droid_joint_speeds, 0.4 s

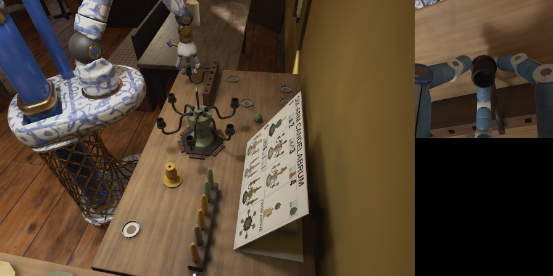R joints -25 34 -18 118 21 33 -18, 449 78 843, -3 2 -100, 98 17 -3, 34, tips 0 -25 147, 22 13 147, -21 12 147. Torso joints 537. Base. Camera 111 -998 1551, 24 64 -72, 91 -40 -5

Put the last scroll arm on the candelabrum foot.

[0.00, 0.00, 0.00, 0.00, 0.00, 0.00, 0.00, 0.94, 0.000, 0.004, -0.005, -0.009, -0.005, -0.006, 0.011, -0.007, -0.007, 0.000, 0.000, 0.000, 0.000]
